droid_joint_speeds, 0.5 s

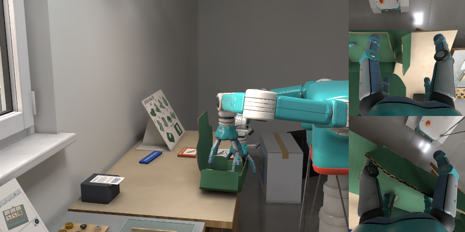R joints 74 39 -80 104 76 -80 6, 414 -113 763, 0 0 -100, 27 96 0, 126, tips 0 -73 123, 72 0 122, 0 73 123, -73 0 123. L joints 94 57 -83 108 99 -81 23, 439 181 910, 0 1 -100, -68 73 1, 126, tips 0 73 123, 73 0 123, 0 -72 123, -73 0 123. Torso joints 368. Base. Camera 280 1746 1410, 22 -95 -21, -98 -22 -1

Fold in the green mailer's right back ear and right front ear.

[0.00, 0.00, 0.00, 0.00, 0.00, 0.00, 0.00, 0.07, 0.000, 0.000, 0.000, 0.000, 0.000, 0.000, 0.000, 0.000, 0.000, 0.000, 0.000, 0.000, 0.03, -0.59, -0.04, -0.14, -0.12, 0.07, 0.45, 0.00, 0.000, 0.000, 0.000, 0.000, 0.000, 0.000, 0.000, 0.000, 0.000, 0.000, 0.000, 0.000, -0.001, 0.000, 0.000, 0.000]
